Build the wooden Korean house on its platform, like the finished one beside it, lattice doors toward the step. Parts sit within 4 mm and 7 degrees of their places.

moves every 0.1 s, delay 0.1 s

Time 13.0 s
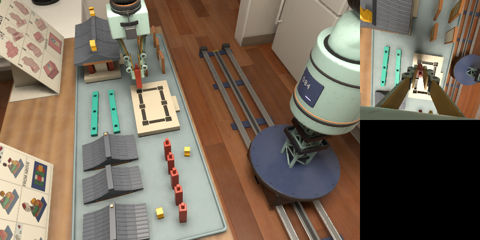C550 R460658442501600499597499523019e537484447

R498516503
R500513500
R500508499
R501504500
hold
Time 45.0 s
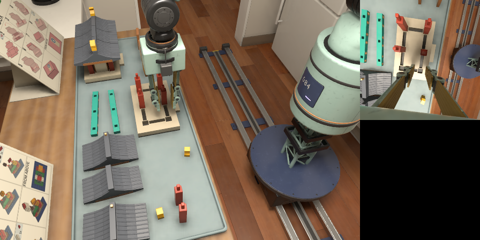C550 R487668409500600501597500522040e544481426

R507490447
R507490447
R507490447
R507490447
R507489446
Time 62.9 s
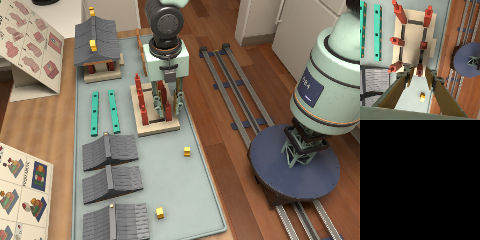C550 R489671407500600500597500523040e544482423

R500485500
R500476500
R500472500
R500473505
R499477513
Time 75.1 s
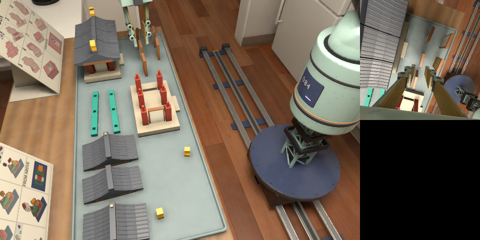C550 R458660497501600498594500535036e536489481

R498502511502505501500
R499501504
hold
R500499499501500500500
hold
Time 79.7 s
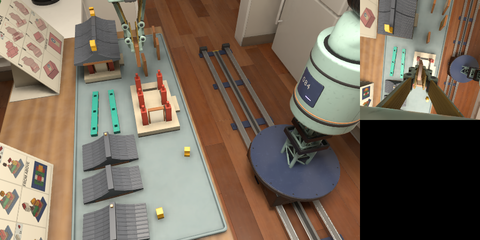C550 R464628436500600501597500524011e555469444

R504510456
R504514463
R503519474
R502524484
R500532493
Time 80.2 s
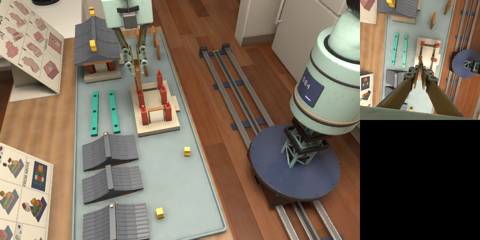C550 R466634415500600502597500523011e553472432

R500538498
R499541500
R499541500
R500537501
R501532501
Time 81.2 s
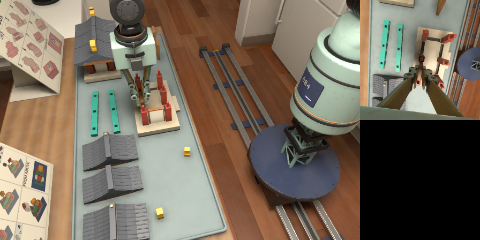C550 R466665413500600500597500523011e538487428

hold
R500500499
R501502498500501500500
R502504498
R501505499
R501504500
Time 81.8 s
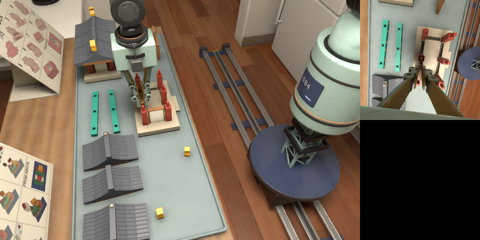C550 R467665412500600500597500522011e537487428

R500505500
R500505500
R500505500500500499500
R500505500
R500505500
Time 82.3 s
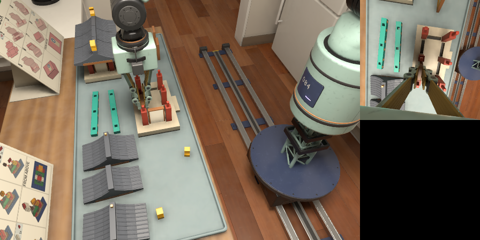C550 R467668412500600500597500522011e536489428

R501505500
R501505500
R500504500
R500502500
hold
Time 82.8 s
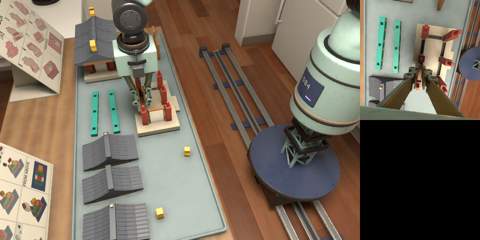C550 R467671412500600500597500522011e535490427

hold
R501500500500500500521
hold
hold
hold
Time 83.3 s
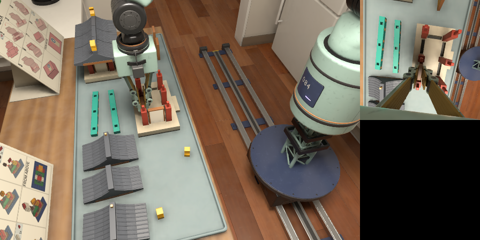C550 R467671412500600500597500522019e535490427

hold
hold
R500499500
R500491500
R500481500
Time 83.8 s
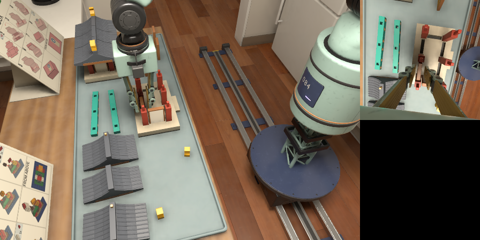C550 R467670412500600500597500522032e535490427

R500472500
R500470502
R499471509
R498475518
R497481531500499500500
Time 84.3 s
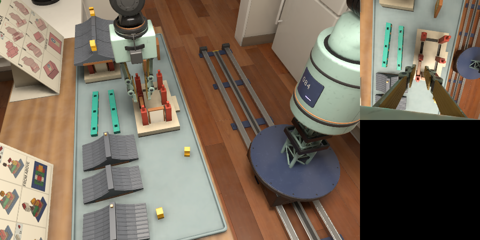C550 R467657414500600500597500522032e542482430

R497486542
R497492548500499499500
R497497548500499499504
R497501548
R497504548501499500500
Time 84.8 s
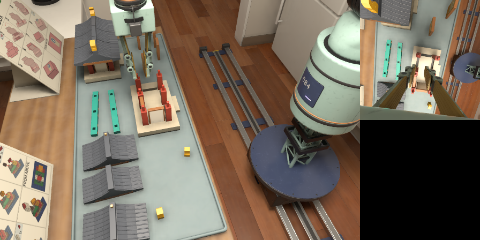C550 R465650435500600499597500524032e544478444

R497507548501498500500
R496511548
R497513548
R497515547502499500500
R497515543
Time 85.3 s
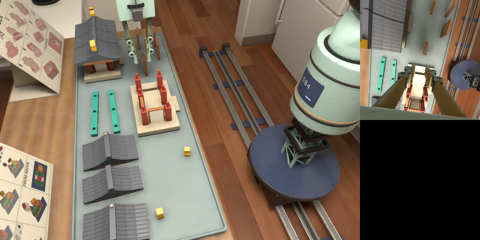C550 R463655464500600499596500526036e540482462

R497513536
R498509526
R499505516501499501500
R500503507
hold
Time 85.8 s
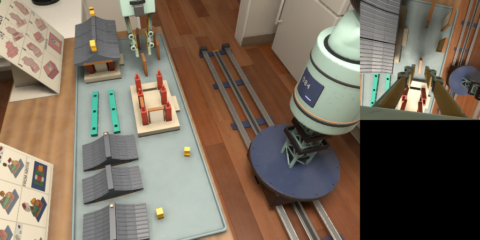C550 R462660479500600499596500528036e537486470

R500500500
hold
R500501500
R500505499
R500510499
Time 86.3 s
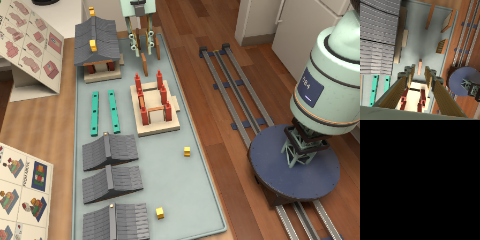C550 R462661479500600499596500528036e537485469

R500516499
R501519500500501500500
R500519500
R500515500
R500510500
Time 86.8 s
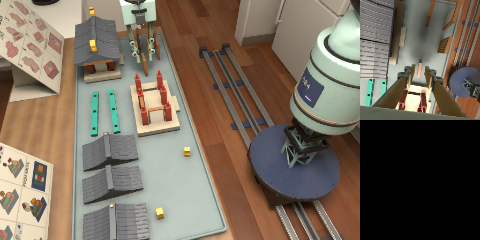C550 R462669479500600500596500527036e533490470

R500506500
hold
hold
R500500500500500500464
hold
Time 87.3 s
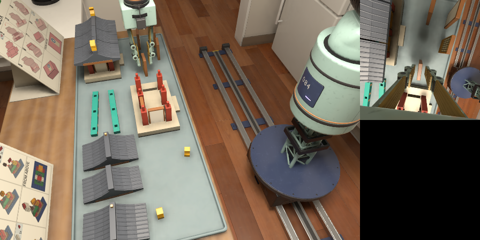C550 R462672479500600500596500527036e531492470

R500500500
hold
hold
hold
R500498500
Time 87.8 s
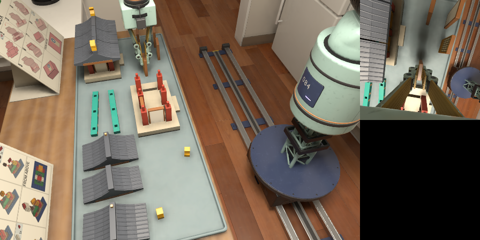C550 R462672479500600500596500527011e531492470

R500488500
R500477499
R503468493
R506465486
R510462475
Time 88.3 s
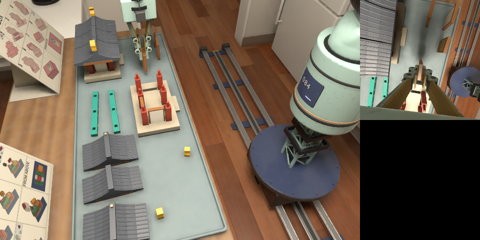C550 R463664478500600499596501527011e536487469

R513461466500501499500
R515463461
R515465461
R516469461
R516473461499501499500
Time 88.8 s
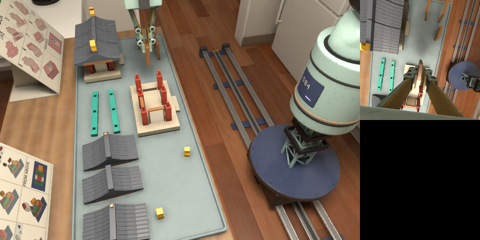C550 R470643460499600501597501526011e551472457

R515479461
R516483461499501498500
R515488461
R515491461
R515496461499501499500
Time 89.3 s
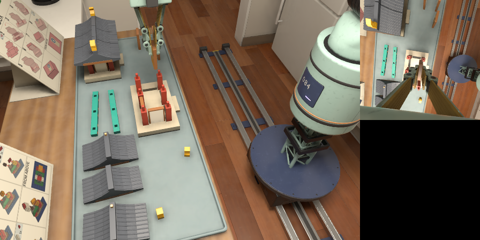C550 R478632440499600501597500524011e562464446

R516500462
R514505466
R511510471
R508516479
R505522487498501500500
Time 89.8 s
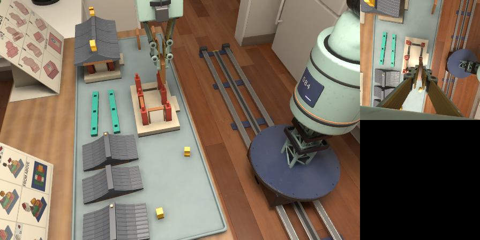C550 R486633421500600502597500524011e565462436

R502529494
R500536499
R500541500
R500541500
R500537500
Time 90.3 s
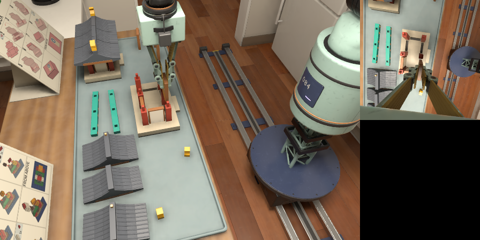C550 R487650417501600500597499523011e555470432

R500532500
R501521500
R500512500
hold
R500501500
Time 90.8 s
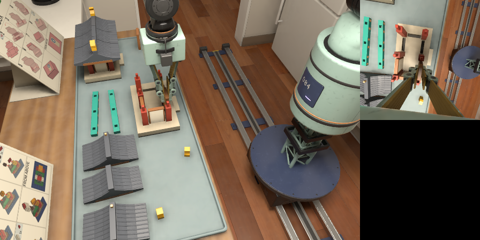C550 R487664417500600500597500523011e546478430

hold
hold
hold
R500502500
R500504500
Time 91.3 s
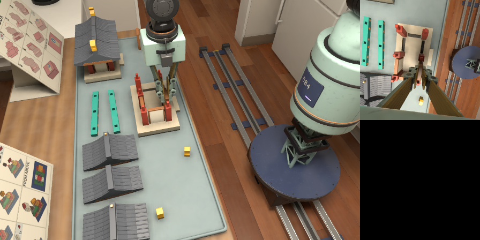C550 R487665417500600500597500523011e546479430

R500505500
R501505500
R500506500
R500506500
R500505500
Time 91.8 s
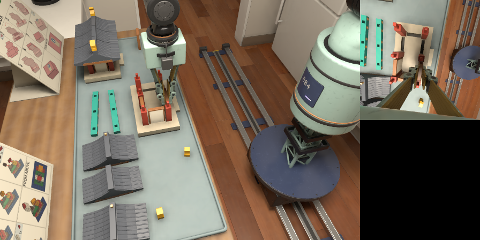C550 R487668417499600500597501523011e544480430

R500505500
R500506500
R500506500
hold
hold
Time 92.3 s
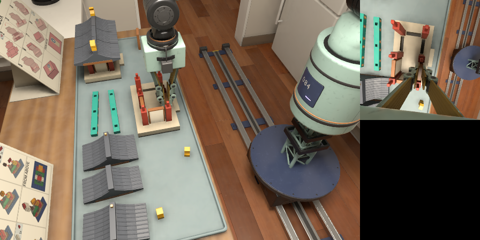C550 R487671417500600500597500523011e542482429

hold
R500500500500499499521
hold
R500500500500500500500
R501500500
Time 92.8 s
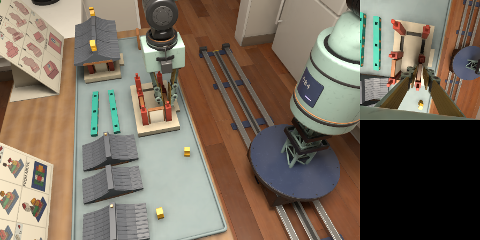C550 R487671417500600500597500523029e542482429

hold
hold
R500495500
R500485500
R500476500
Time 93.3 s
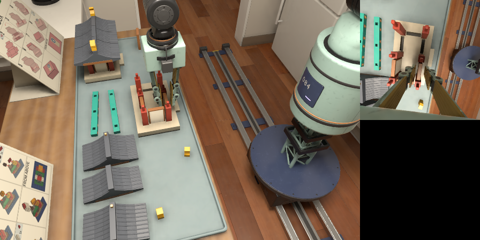C550 R487669417500600500597500523032e543482429

R500471500
R498471505
R495473513
R491478525
R488483538500501499500
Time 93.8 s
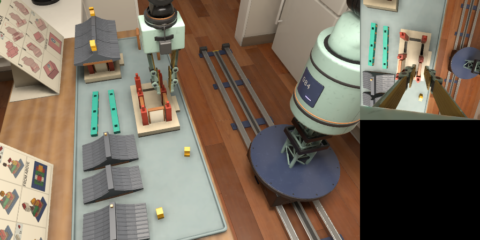C550 R486654421499600500597501523032e551473433

R485488547
R484493549500501500500
R484497549501501500500
R484499550
R484502550502501500504
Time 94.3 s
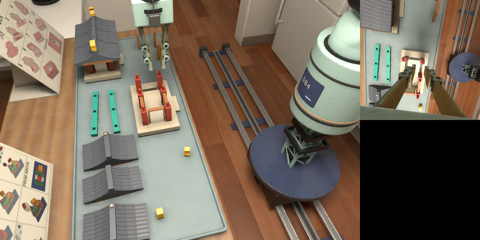C550 R478649446500600499598500522032e551472448

R484504550502502501500
R484505549
R484507549501501501500
R483508550
R483509550502501501500
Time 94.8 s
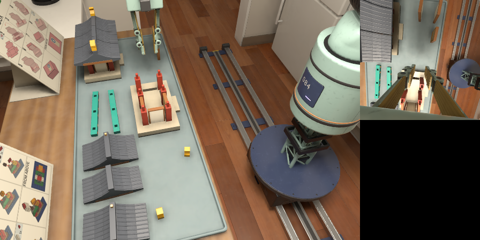C550 R469652473500600498598500519036e546477464

R484509549
R484509549502501501500
R484509550
R484509549502502501500
R483509549
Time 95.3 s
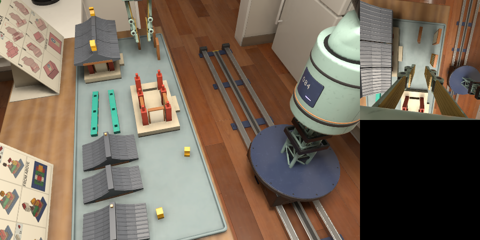C550 R460656499501600499598500518036e539485480

R483509549
R485508546501501501500
R487506541
R489505532502501501500
R492503522
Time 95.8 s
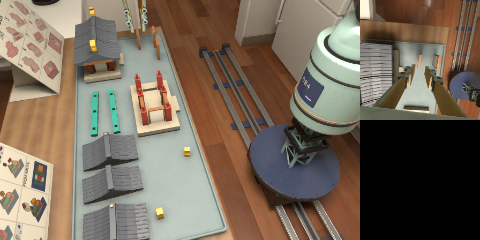C550 R451660525501600498599499515036e534497497

R496502511
hold
R500500500
hold
R500500500
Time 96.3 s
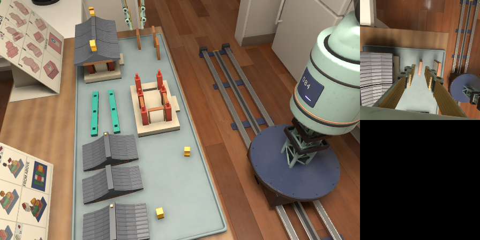C550 R450661528500600500599500515036e533498498

R500503500
R500507499
R501513499
R502518499
R501520499
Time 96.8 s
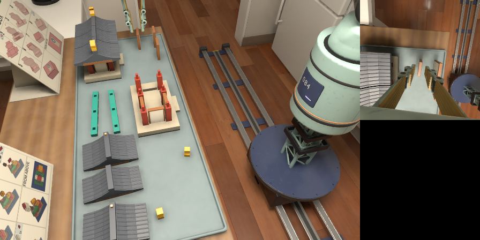C550 R451665528500600500599500515036e532499498

R500518499500501500500
R500513500
R500508500
hold
R500502500
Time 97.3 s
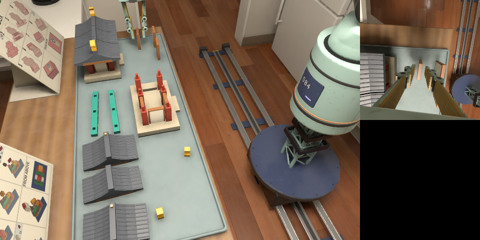C550 R451672527500600500599500514036e529504499

hold
R500500500500500500464
hold
hold
hold
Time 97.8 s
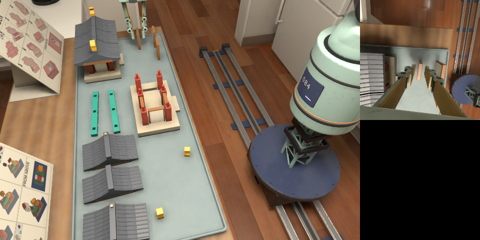C550 R451672527500600500599500514030e529504499

hold
hold
hold
hold
R500497500
R500492500
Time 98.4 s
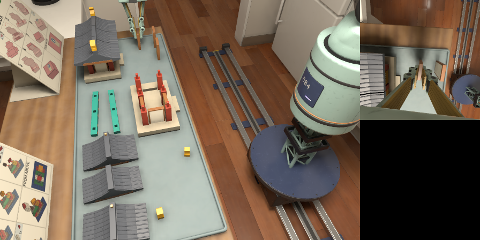C550 R451672527500600500599500514011e529504499

R500487500
R500483500
R501481495
R502479487
R503478473500499500500
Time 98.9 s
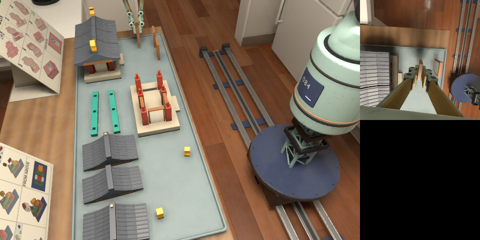C550 R451664526500600500599500514011e532499498

R504477459
R505477450500498499500
R506477448
R506476448
R505477449498499499500
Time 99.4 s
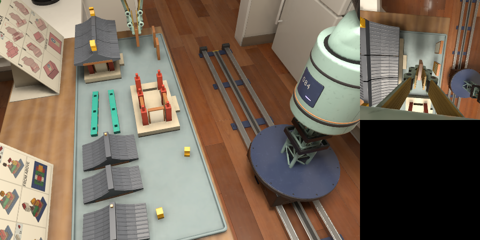C550 R454651503499600501599500516011e538487483

R506477448498498499500
R505478448
R506479447499498499500
R505481448
R505483448
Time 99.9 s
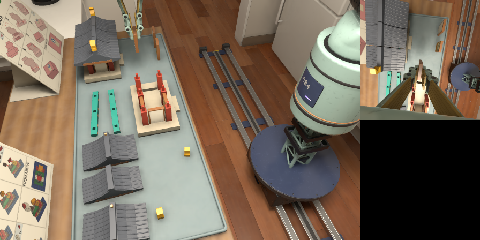C550 R457640474499600501598500519011e545477466

R505485448498498499500
R506488448
R505491448
R504495451499499499500
R504500456499498499500
